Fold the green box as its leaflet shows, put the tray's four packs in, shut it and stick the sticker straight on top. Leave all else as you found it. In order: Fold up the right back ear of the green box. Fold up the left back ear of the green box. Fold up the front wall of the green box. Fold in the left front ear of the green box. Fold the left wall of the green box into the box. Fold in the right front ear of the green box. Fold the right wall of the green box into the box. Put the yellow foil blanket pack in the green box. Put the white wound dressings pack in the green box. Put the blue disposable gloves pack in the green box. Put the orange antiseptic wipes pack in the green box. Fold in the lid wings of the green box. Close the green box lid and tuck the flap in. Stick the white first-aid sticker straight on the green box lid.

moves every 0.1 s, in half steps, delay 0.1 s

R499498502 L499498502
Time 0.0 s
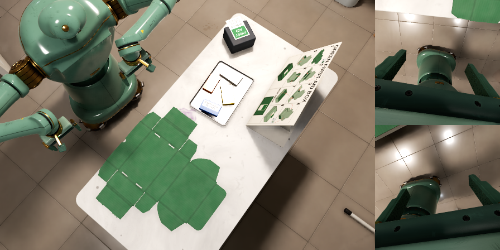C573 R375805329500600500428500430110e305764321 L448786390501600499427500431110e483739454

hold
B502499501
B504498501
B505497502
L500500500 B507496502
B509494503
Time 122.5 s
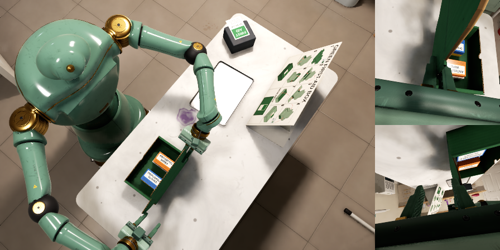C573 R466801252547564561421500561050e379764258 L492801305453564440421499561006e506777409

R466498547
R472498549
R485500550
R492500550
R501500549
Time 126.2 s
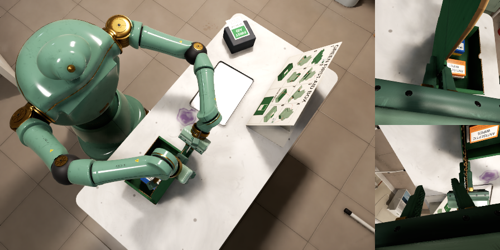C573 R497770293532594508424520561050e408732285 L492801305453564440421499561006e506778409

R465500527498500496500e465486474
R465506530496498495500
R469514527496498492500
R470524526494500491500
R475532522494500491500
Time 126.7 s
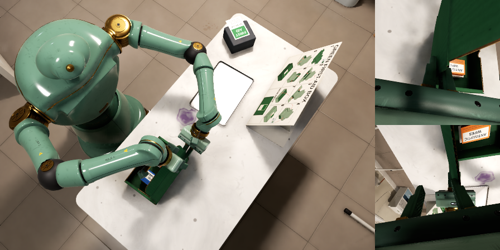C573 R490770300536593504425527560049e400728280 L492801305453565440422500562006e506777409

R483534518492500490500
R489534512492500490500
R493534507492498490500
R498534503493498493500
R500530500495500494500 L497498501499498502540
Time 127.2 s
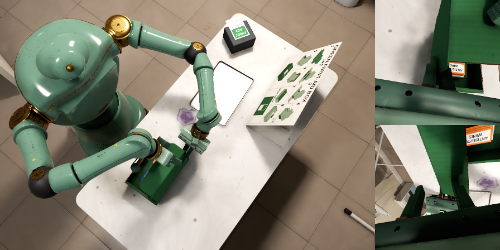C573 R485778303546589497428539558050e394729275 L492801305453565440421500562006e506777409

R502520501 L492498509499500502540
L491494523499502502540
L526478551500502500511
L561466571499502502500
L577476557493508507500
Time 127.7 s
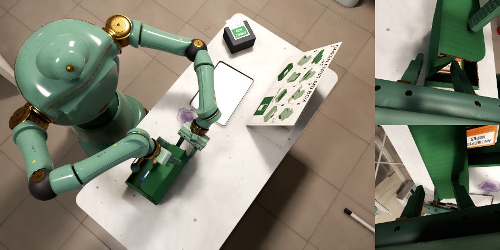C573 R485782303548588495429542557050e394731274 L493799310452564440422500562050e507777414

L572498525487516515460
L549522488483520518460
L528536463482522516460e474544414
L515544452482520516486e460542388
L493558449485516514500e452538397
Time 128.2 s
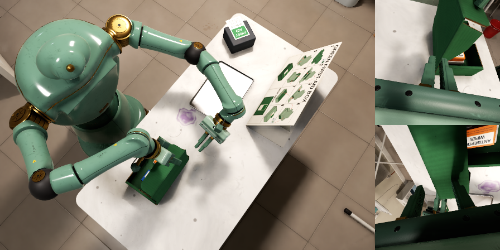C573 R485782304548588495429542557050e394731274 L508800315437550441431499573008e505782408

L461576444e451548423
L442584443e454556447
L444576450e462544464
L451562462
L461544476
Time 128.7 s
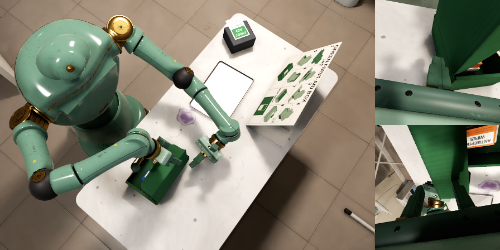C573 R485782304548588495429542557050e394731274 L499819301429542443437500578000e493793389

L471524492
L478510504
L484504509
hold
hold
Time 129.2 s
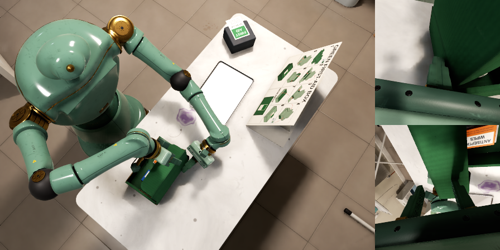C573 R485782304548588495429542557050e394731274 L492825299430542443436500577000e490800391

hold
R487512508497492498500
R473522518496486495500
R460532526496490495500
R454538529496498495500
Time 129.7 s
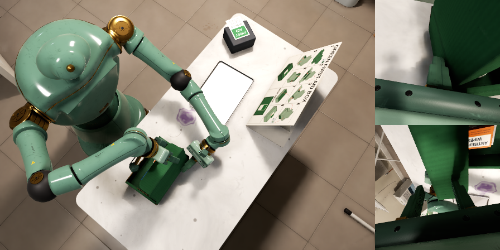C573 R482784306550587497427544552050e392732272 L492826299430542442436500577000e491800391

R453542531495500494500
R454546529495500494500
R460552526495500494500
R465556522
R473558518
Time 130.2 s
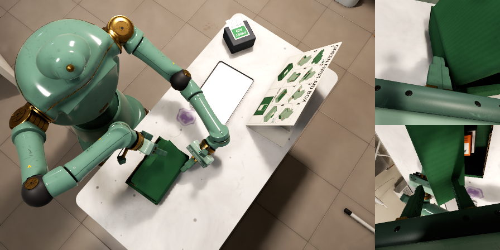C573 R471794314555583494430551550050e388733269 L492826299430542443436500577000e491800391

R478558514
R483554510499498502500e516520501
R488550507501500503500
R492548504504500508500
R493546503507500512500
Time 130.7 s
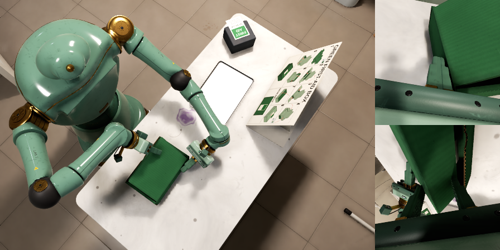C573 R465809318555583494429550550051e392739268 L492826299430542442436500577000e490800391

R496536502507500512500
R497526501508500510500
R500514500505500506500
R498506499502500504518
R492506504503500507500
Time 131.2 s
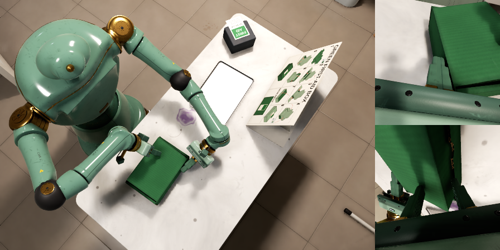C573 R463816319548588499425541552051e393744267 L492826299430542442436500577000e490800391

R485512511506502509526
R484518513506500509500
R483526510506500509500
R489530505506500509500
R495528504506500509500
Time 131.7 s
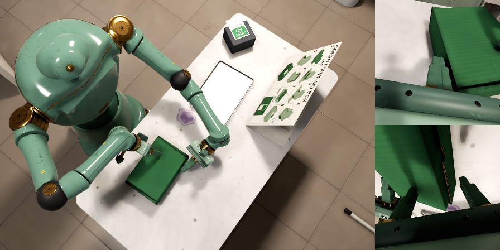C573 R460820321542591503423534554078e394746267 L492826299430542443436500577000e490800391

R497520501
R499514502
hold
hold
hold
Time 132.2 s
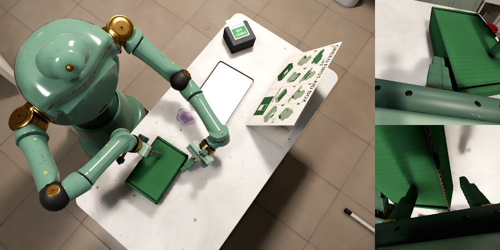C573 R460824321539592505422531555079e394749267 L492825299430542443436500577000e490800391

hold
L535484538
L570468579500500500540
L581458601497500498500
R500508500 L569456601492502494500
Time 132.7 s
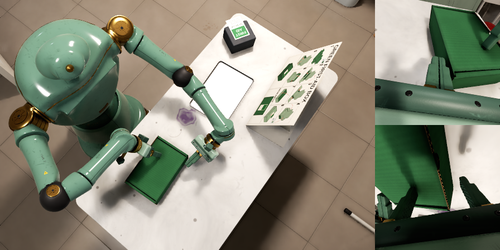C573 R460824321540592504422531554079e395749267 L499822307430543442436500577015e494799397

R507508493 L550454607477506480500
R516508487 L534450613464510468500e520514623
R525508481 L524454618461510461500
R535508473 L520458620463508458500
R544508467e511506505 L522464621467504456500
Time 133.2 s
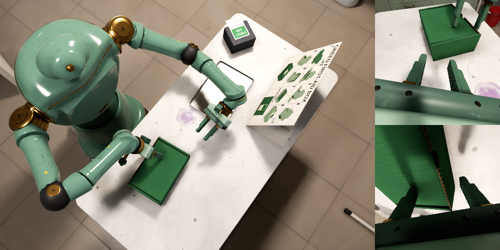C573 R463824319539592505422531554078e395749267 L512810336437543435443531576040e500801425

R547510467e514506507 L524472625472500456500
R542510470 L524480628479496457500
R527502478 L524484625489492456500
R502462489 L525488626494490455500
R480420494499498502460 L526490629498490457500e441470612
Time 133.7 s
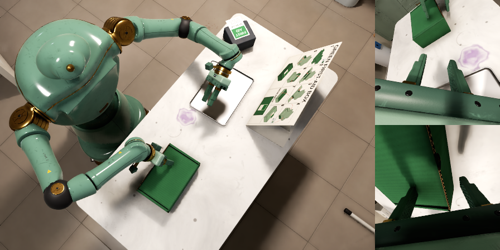C573 R473824312539592505422530554078e397750268 L518803369459550424462567564040e493800460

R469418474488476499460 L525492631501488460500e433482595
R466448443477454501472 L524496628503486463500e431504569
R470474416472442502500 L526500625505482467500e430528546
R470484405470438501500 L527500627505478472500
R469488399470438501500 L528500633502476475500
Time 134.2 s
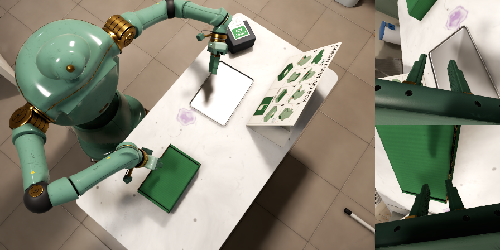C573 R466810301537593503410535526030e385740265 L526802403490559420480577560040e475799482

R469490399470438501500 L528502630499476477500
R471490398469438503500 L528504633495472479500
R469490399469438503500 L526504632492470483500
R471488400468436500500 L528502633493472486500
R471490398468436500500 L527502635492472487500
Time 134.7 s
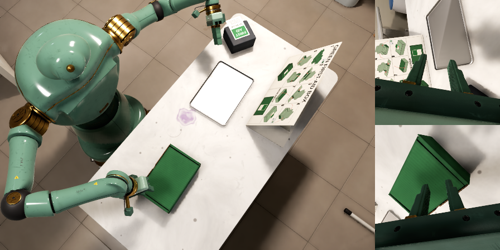C573 R458807274536593499413533463030e370740260 L533802439522555420482583553040e459810485

R472490399469438503500 L525504633491472489500
R472490406470442501500 L526504636491472489500
R482494444480464501500 L525502633488474492500e511492502
R493498478492486502500 L523500629486474495500
L521500608488478497500
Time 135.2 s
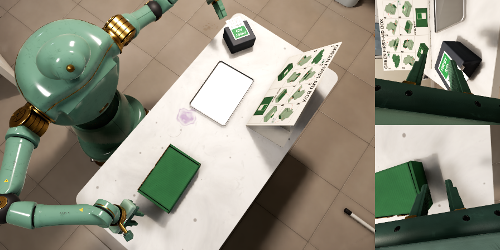C573 R452805251538592495444518419030e359742258 L539802474546544423480590539040e457810486

L514500582492484497500
L507500546496490499500
L503502517
hold
L499500502
